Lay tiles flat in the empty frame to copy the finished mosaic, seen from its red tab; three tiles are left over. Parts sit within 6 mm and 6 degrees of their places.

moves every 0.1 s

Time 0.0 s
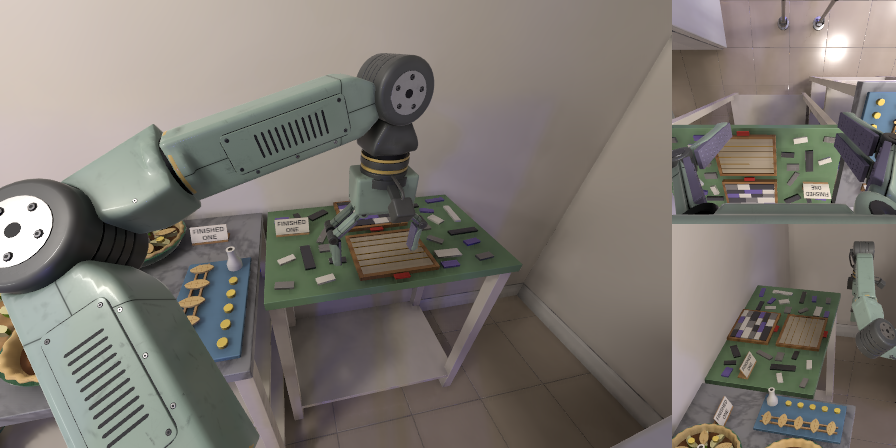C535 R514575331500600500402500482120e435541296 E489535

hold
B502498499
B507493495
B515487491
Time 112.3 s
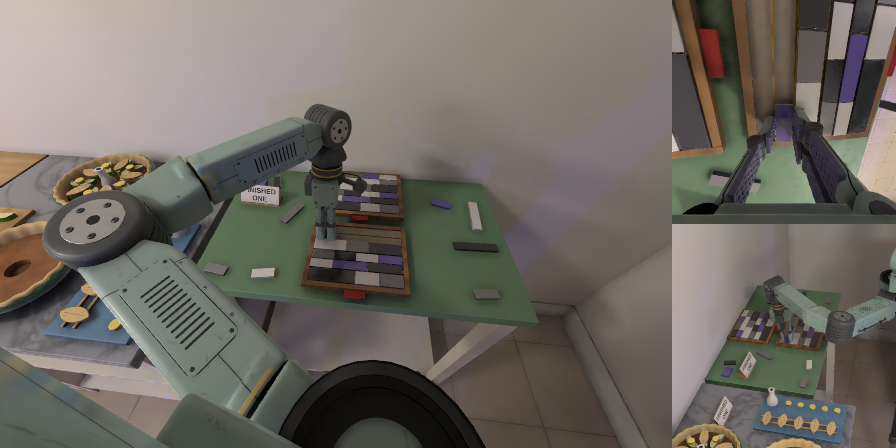C548 R492622351498598482489482402021e432564296 E522548

R500500500500500500507
hold
hold
R500499500
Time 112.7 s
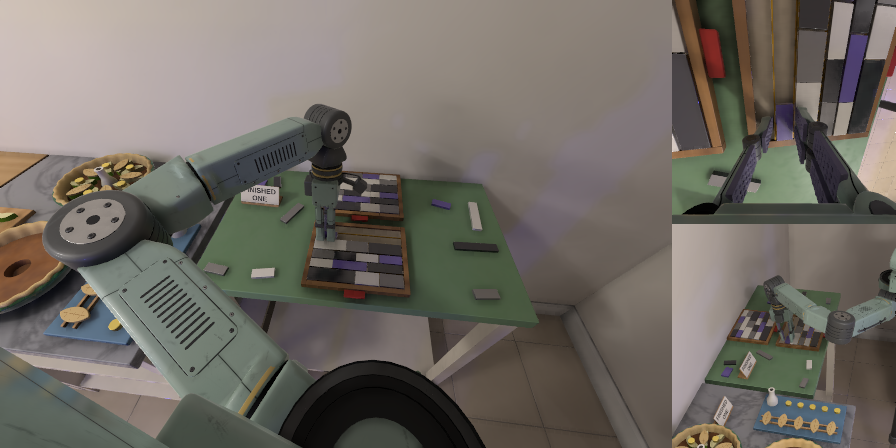C548 R492622351498598482489482402028e432564296 E522548

R500493500
R503486501500499500507
R517487503501494500500
R534492506501488500500
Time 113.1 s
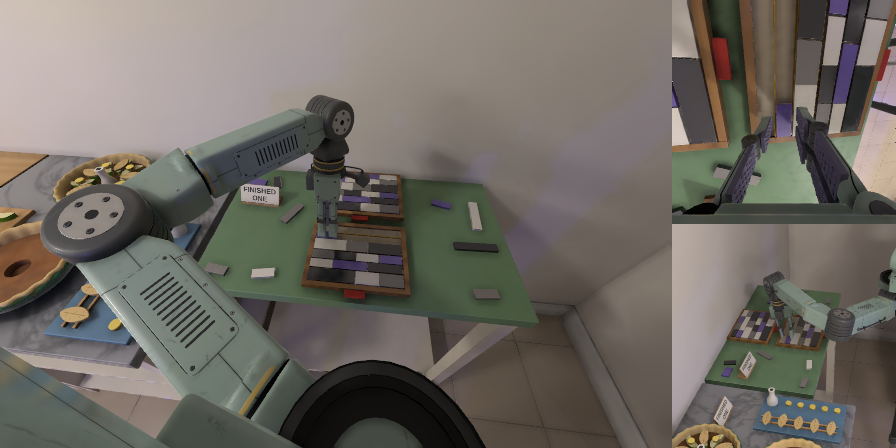C548 R495618352498598483493483402033e433562298 E522548

R546497509502483500500
R549499510503480500500
R551500509503479500500
R552500509503479500500
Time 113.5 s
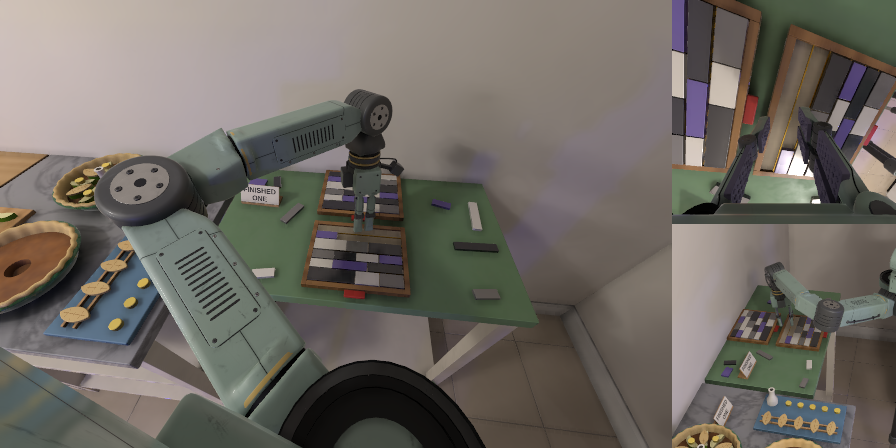C548 R516617356502599486520486403035e443559308 E522548

R552500509503478500500
R551500509503479500500
R552500510503479501500
R552500510503478501500
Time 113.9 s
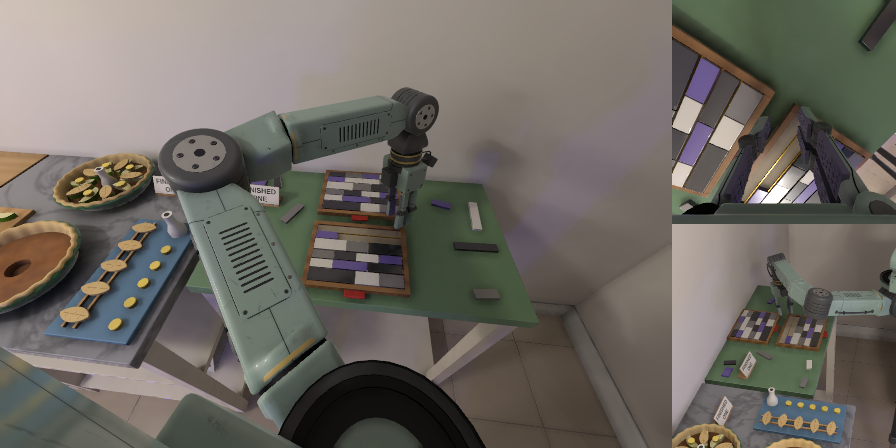C548 R538617360505599491550490414035e458556318 E522548

R551500509503478501500
R550500509502479501500
R551500510502479501500
R551500510503479501500
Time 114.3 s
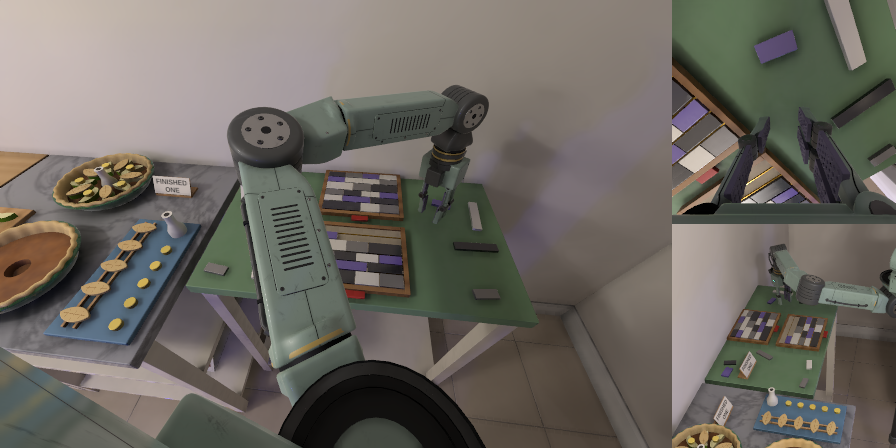C548 R560617363504600495575493434035e477553326 E522548

R552500509503479502500
R552500509502479502500
R548502509501478502500
R542504508501479502500
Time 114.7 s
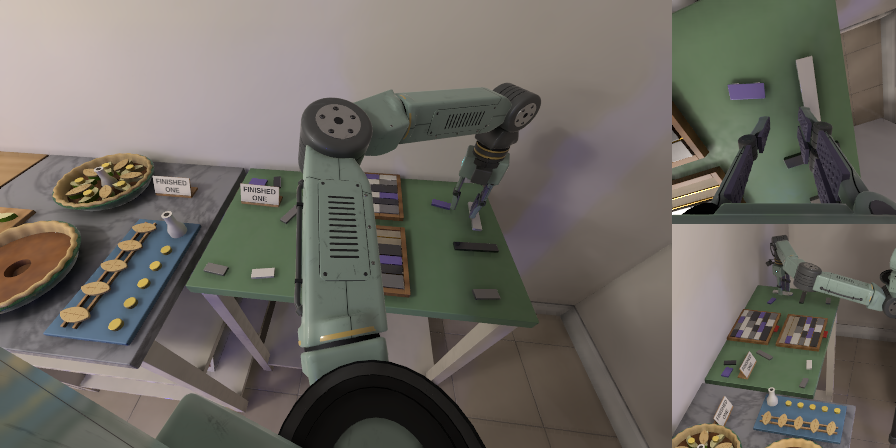C548 R582617367502600498592498460035e499552330 E522548

R531508506502483502500
R519511504502488501500
R508510502501493500500
R502506501
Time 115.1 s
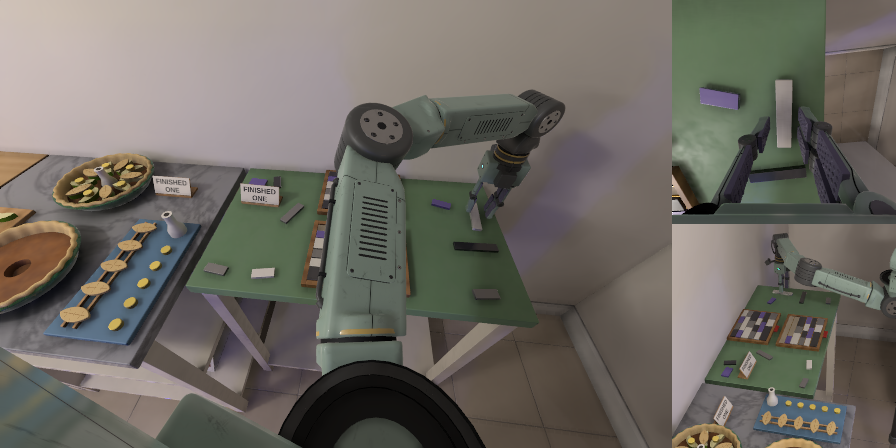C548 R592621369500600500598500479035e510554330 E522548

hold
hold
hold
R500506501
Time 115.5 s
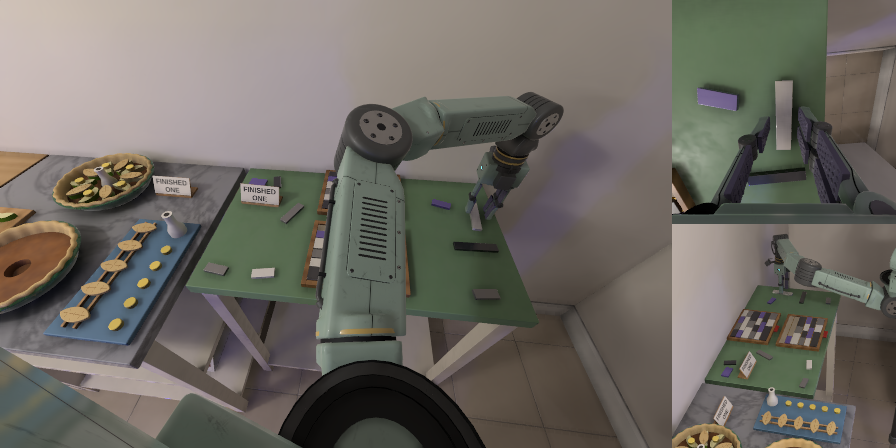C548 R592622369500600500598500479035e510555331 E522548

R500511502
R500511501
R500506500500499500500
hold
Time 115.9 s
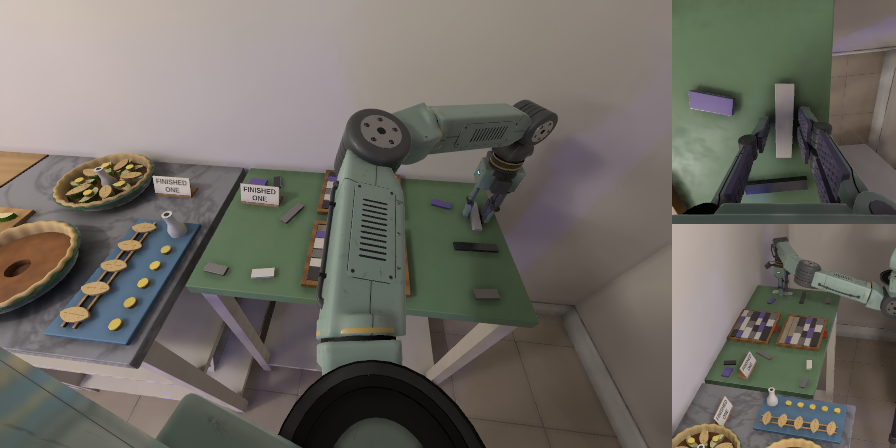C548 R592625369500600500598500480035e510556331 E522548

hold
hold
R500500500500500500480
hold
hold
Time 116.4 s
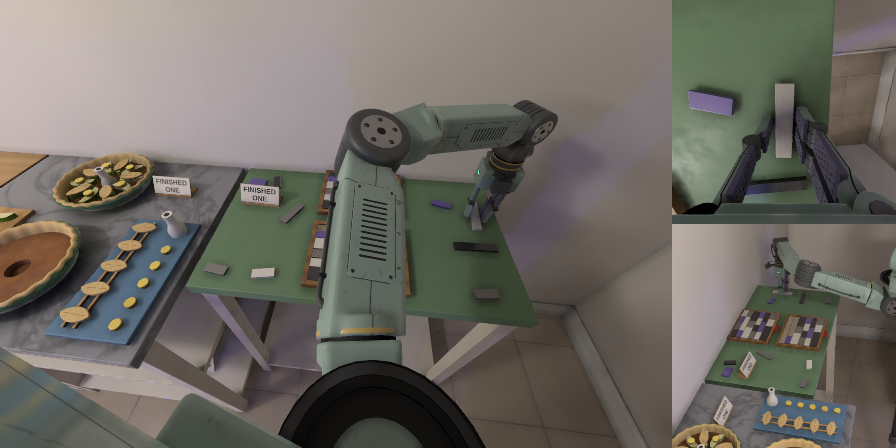C548 R592625369500600500598500480025e510556331 E522548

hold
hold
hold
R500495500500500500493
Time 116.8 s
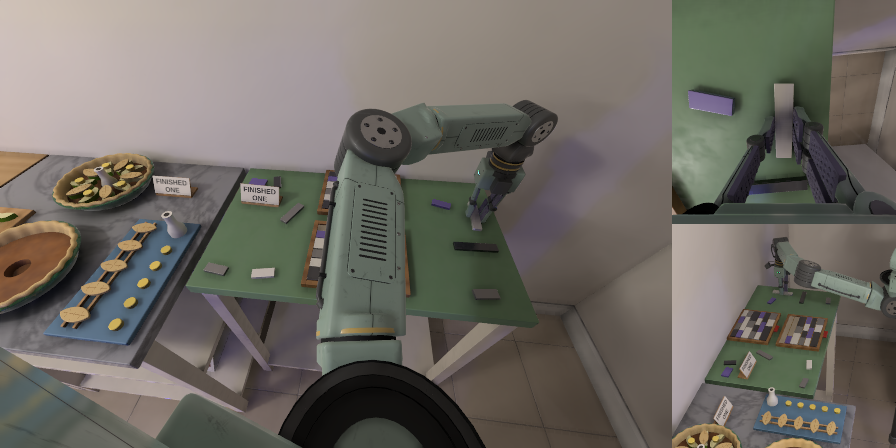C548 R592625369500600500598500480021e510556331 E522548

R500486500500500500504
R492478498500505499500
R476476494499512499500
R461482490499519498500
